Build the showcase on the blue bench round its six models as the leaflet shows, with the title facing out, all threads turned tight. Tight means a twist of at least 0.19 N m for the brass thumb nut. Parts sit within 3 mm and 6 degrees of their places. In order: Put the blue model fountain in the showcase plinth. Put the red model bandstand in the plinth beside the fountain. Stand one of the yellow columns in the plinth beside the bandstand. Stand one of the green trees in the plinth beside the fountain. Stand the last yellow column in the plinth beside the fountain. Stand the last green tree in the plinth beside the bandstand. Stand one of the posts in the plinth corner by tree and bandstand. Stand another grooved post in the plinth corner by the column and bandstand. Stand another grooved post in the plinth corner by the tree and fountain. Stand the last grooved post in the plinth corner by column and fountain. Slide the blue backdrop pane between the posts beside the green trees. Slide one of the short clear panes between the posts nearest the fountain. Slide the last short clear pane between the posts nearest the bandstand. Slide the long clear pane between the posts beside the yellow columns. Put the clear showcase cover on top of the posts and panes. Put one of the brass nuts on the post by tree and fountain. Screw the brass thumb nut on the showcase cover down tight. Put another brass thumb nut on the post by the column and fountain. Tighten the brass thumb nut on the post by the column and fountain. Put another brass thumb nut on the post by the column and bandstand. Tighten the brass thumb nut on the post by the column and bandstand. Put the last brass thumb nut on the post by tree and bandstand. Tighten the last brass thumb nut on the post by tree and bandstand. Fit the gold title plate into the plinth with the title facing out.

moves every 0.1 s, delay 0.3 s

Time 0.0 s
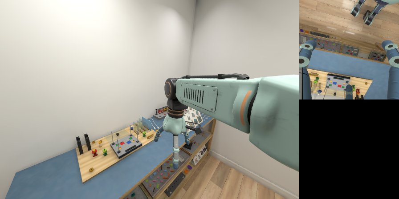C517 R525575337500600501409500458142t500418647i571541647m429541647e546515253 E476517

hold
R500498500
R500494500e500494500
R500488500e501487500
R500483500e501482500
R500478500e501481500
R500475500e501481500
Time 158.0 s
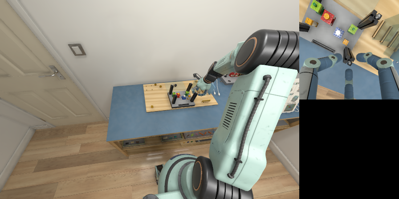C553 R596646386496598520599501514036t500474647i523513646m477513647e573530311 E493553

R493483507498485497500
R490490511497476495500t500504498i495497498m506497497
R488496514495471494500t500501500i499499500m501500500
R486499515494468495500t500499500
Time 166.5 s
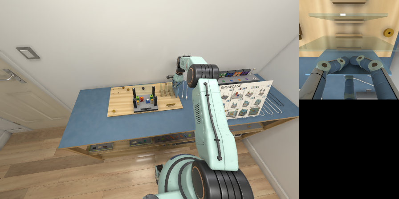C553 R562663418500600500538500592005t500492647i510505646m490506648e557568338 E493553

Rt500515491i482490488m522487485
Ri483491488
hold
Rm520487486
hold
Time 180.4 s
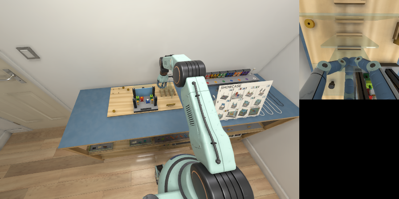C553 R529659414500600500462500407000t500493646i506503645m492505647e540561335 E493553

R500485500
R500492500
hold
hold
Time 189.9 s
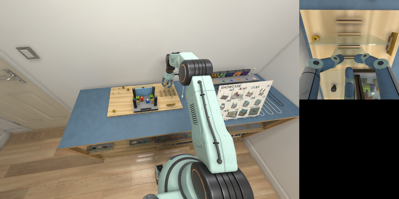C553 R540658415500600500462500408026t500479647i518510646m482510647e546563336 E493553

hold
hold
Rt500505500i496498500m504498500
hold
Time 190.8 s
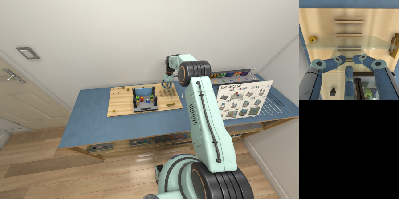C553 R540661415500600500462500408016t500485647i514508646m486508647e546563336 E493553

Rt500505500i496497500m505497500
Rt500500499i495498500m501500500
Rt500499499i495498500m500500499
Ri494497499
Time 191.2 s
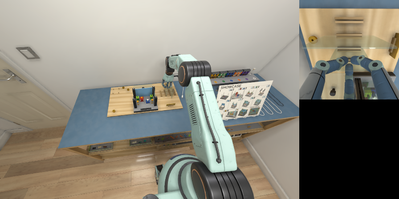C553 R540661415500600500462500408006t500490647i510505647m490506648e546563336 E493553

Rt500508497i492496495m511494494
Rt500514494i486492489m519489489
Rt500518491i481490485m524487484
hold
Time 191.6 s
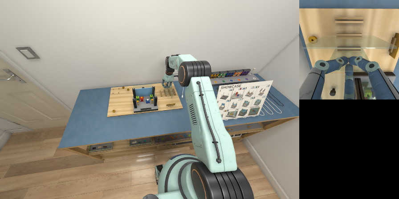C553 R540661415500600500462500408003t500490646i506503647m490506647e546563336 E493553

Rm522487485
Rt500514492
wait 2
R500495500
R500489500
R500484500
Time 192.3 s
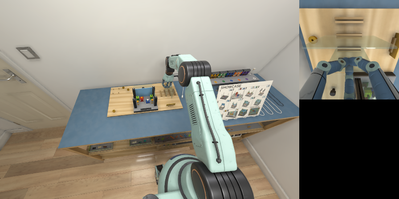C553 R540661415500600500462500408000t500493646i506503646m492505647e546563336 E493553

R500482500
R500483500
R500486500
R500492500
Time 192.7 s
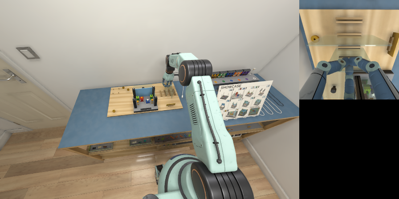C553 R540656415500600500462500408000t500493646i506503646m492505647e546560335 E493553

hold
R500500500
hold
R499498500
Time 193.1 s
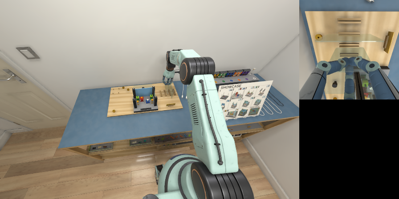C553 R540651415500600500462500408000t500493646i506503646m492505647e546558334 E493553

R499488500
R498475499
R493462496
R486455493
R475456489500500501500
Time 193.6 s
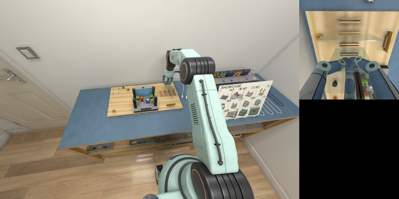C553 R540647415500600500462500408000t500493646i506503646m492505647e546556333 E493553

R464459485
R456468480500500501500
R451477477500501501500
R447486476
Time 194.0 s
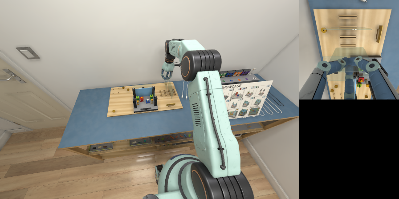C553 R532629411499600501462500408000t500493646i506503646m492505647e541545326 E493553

R447493476500501501500
R447497476500501502500
R446499476
R446500475500500502500
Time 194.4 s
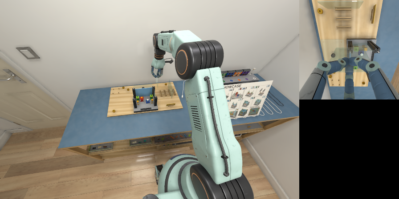C553 R510620401499600501461501408000t500493646i506503646m492505647e532537319 E493553

R447501475500501502500
R452500478
R459501482
R472506488500500501500
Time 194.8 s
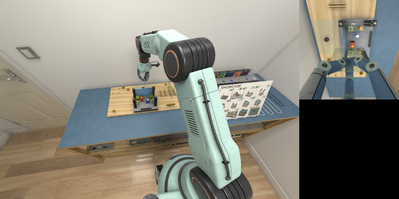C553 R486620390496600502460500408000t500493646i506503646m492505647e523535313 E493553

R483510492
R493507496
hold
hold
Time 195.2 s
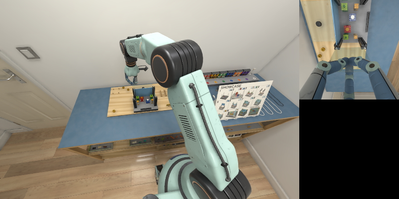C553 R471621383495600502459500409000t500493646i506503646m492505647e517536311 E493553

hold
R500500500
R500502500
R501504501500501501500
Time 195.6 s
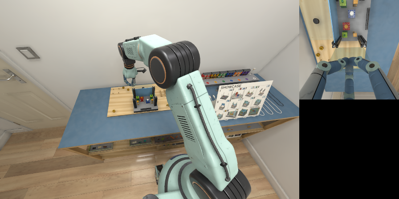C553 R470622383495600502459499409000t500493646i506503646m492505647e516536311 E493553

R502505502i482491487m522486484
R502505501
R501505500
R500504500
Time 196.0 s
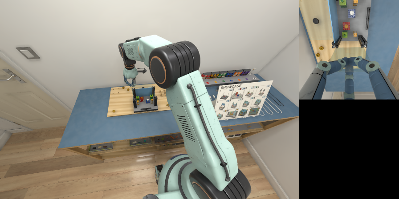C553 R470624383494600502459499409000t500493646i506503646m492505647e517536311 E493553

R500504500
R500505500
R500505500
R500504500
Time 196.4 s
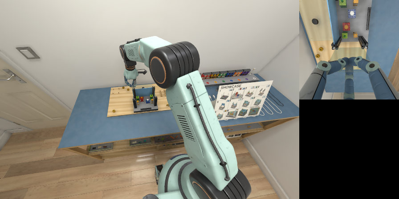C553 R470626383494600502459499409000t500493646i506503646m492505647e517537312 E493553

R500504500
R500505500
R500505500
R500504500
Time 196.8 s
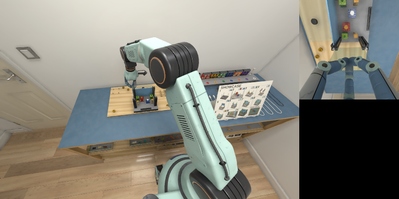C553 R470628383494600502459499409000t500493646i506503646m492505647e516538312 E493553

hold
hold
R500501500
R500508500
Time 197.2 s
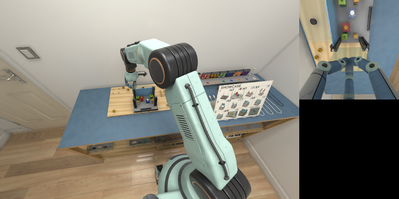C553 R470630383494600502459499409000t500493646i506503646m492505647e516538313 E493553

R500517500
R500525500
R500529500
R500531500
R500531500
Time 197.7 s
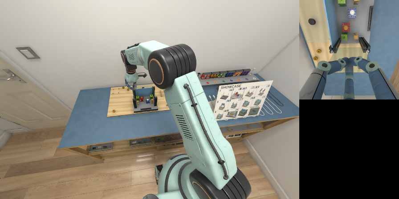C553 R470635383494600502459499409000t500493646i506503646m492505647e515540314 E493553

R500527499
R500522500500500500500
R500516500
R500510500
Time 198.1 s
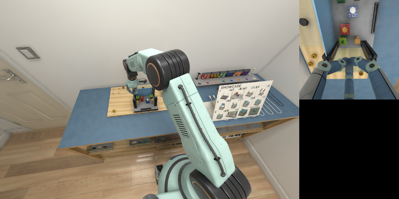C553 R470648383494600502459499409000t500493646i506503646m492505647e513546317 E493553

R500505499
R500502500
Ri481492487
hold
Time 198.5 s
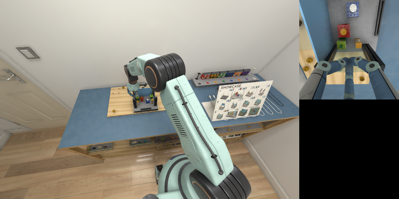C553 R470654383494600501459499409000t500493646i506503646m492505647e513548319 E493553

Rt500511494i486494491m517489489
Rt500504498i495498497m506496497
Rt500499500i501500500m499500500
Rt500497500i503501500m497501500
Rt500495500i504502500m496502500
Rt500493500i505504500m496502499
Rm498501499
Rt500497501
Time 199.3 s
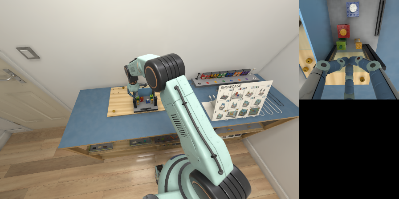C553 R470655383494600501459499409006t500490646i509504646m489507647e513548319 E493553

hold
hold
R500488500t500494500i506503500m495503500
R501475501
R507466503
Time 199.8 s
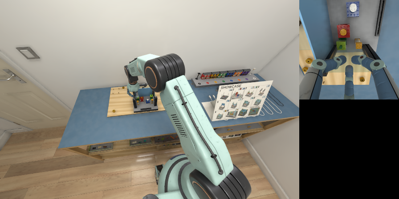C553 R470655383494600501459499409014t500485647i513507646m487508646e513548319 E493553

R515464506
R532474513499499499500
R547489519
R552498522499499499500
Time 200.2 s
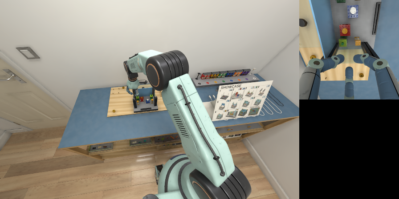C553 R472643384494600502459499409025t500479647i518510646m482510646e516542316 E493553

R553500522
R554501522500500498500
R554500522500499498500
R554500522
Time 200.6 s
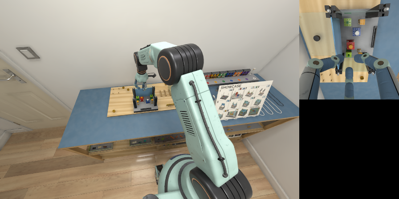C553 R492638392495600500460499408026t500479647i518510646m482511646e526541320 E493553

R554500523
R553501522500499498500
R553501521
R553503522
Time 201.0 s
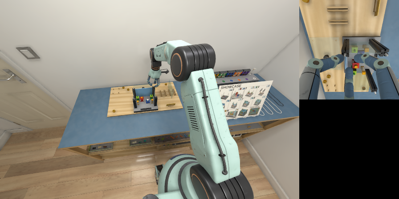C553 R516638402497600500461499408026t500479647i518510646m482511646e537544325 E493553

R552507521500500498500
R543515518
R532522513500499499500
R518524507
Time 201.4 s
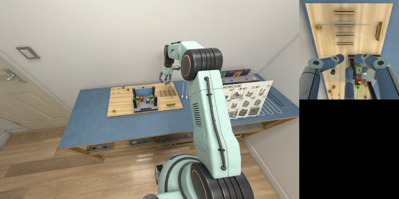C553 R539639412498600500462499408026t500479647i518510646m482511646e547551331 E493553

R507520503
R502511501
hold
R500500500
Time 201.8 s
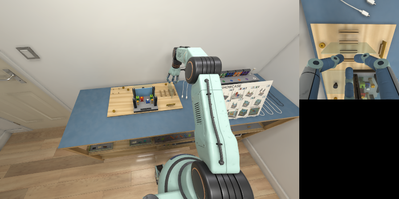C553 R551648416499600499463499407026t500479647i518510646m482511646e552559335 E493553

hold
R500501500
R500507500
R499514500
R499520500
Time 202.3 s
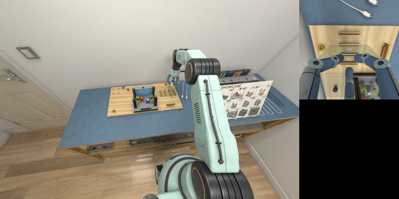C553 R552650417500600500463500407026t500479647i518510646m482511646e552560335 E493553

R500524500
R500524500
R500521500
R500517500
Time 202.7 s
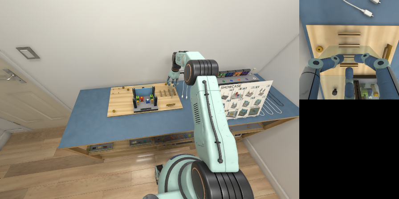C553 R551657417500600500463500407026t500479647i518510646m482511646e552564337 E493553

R500512500
R500506500
hold
hold
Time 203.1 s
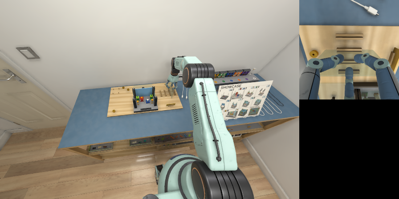C553 R551666417500600500463499407026t500479647i518510646m482511646e552568338 E493553

Rt500505500i496498500m504498500
hold
Rt500505500i496498500m504498500
Rt500505500i496498500m504497500
Rt500505500i496498500m504497500
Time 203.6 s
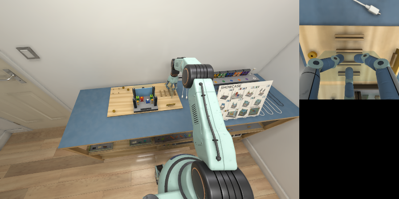C553 R551666417500600500463500407023t500481647i517509646m483510646e552568338 E493553

Rt500505500i496498500m504497500
Rt500505500i496498500m504497500
Rt500505500i496498500m504498500
Rt500505500i496498500m501500500
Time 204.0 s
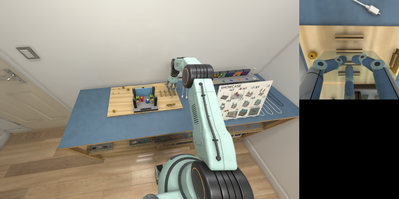C553 R551666417500600500463500407012t500487647i512507647m488507647e552568338 E493553

Rt500506500i496497500
Rt500505499i495497500m500500499
Rt500503498i498499499m503498498
Rt500508495i491495494m511493494
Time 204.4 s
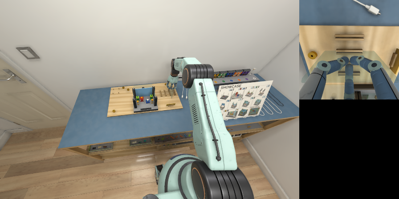C553 R551666417500600500463500407005t500492648i509505647m489506647e552568338 E493553

Rt500514491i485491488m518489489
Rt500517489i481489485m522487485
hold
hold
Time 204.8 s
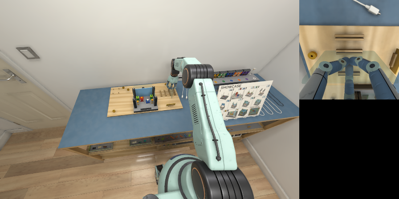C553 R551666417500600500463500407000t500494647i506504646m490506646e552568338 E493553

R500495500t500516491m520488486
R500489500
R500484500
R500482500
R500483500
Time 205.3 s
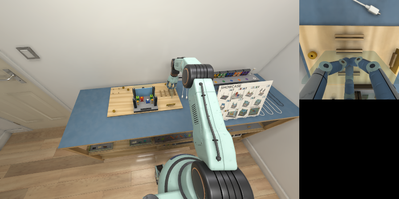C553 R551665417500600500463500407000t500495646i506504646m491506646e552567337 E493553

R500485500
R500492500
hold
hold
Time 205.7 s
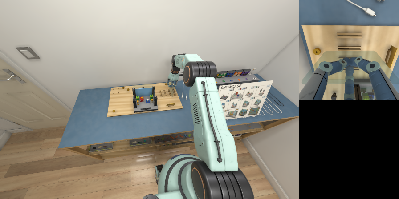C553 R551658417500600500463500407000t500495646i506504646m491506646e552563336 E493553

R500487500500501500500
R498473498500502500500
R493461495500505500500
R487455490500510500500
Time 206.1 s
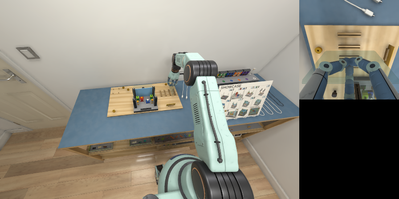C553 R551656417500600500462500407000t500495646i506504646m491506646e552562336 E493553

R478454483501517500500
R469459476501524500500
R461469470500529500500
R457478467500533500500
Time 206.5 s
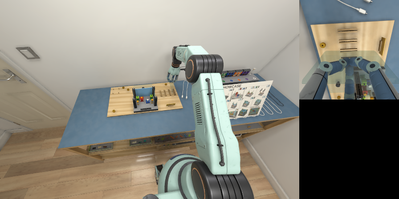C553 R547639413500600501452500412000t500495646i506504646m491506646e549548329 E493553

R456488466500534500500
R456494466501534501500
R455497466501535501500
R455498465501535501500
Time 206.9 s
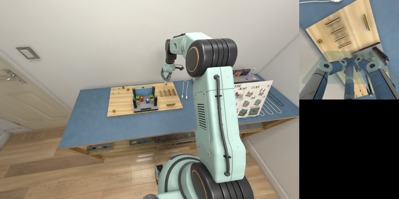C553 R530626400500600502418502442000t500495646i506504646m491506646e541533317 E493553

R456500465500535502500
R457500467500533502500
R461500470501530502500
R466501474501527501500
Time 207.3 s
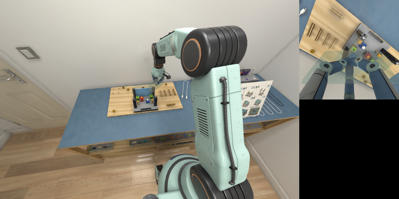C553 R511625385500600504400501491000t500495646i506504646m491506646e534525307 E493553

R477506482500519501500
R486510489500512501500
R494507495
R498502499
